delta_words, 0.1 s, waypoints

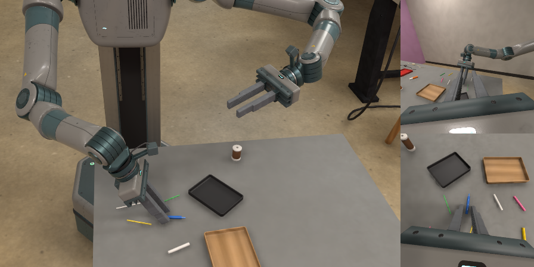R -53 900 794, 50 86 1, 1 0 -100, 24. L 126 687 978, -81 18 -55, -57 -10 81, 29. Camera 916, 3 62 78, 100 -5 0

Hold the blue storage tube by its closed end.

R right 1 down 2 tipaway 0 close 1 L right 0
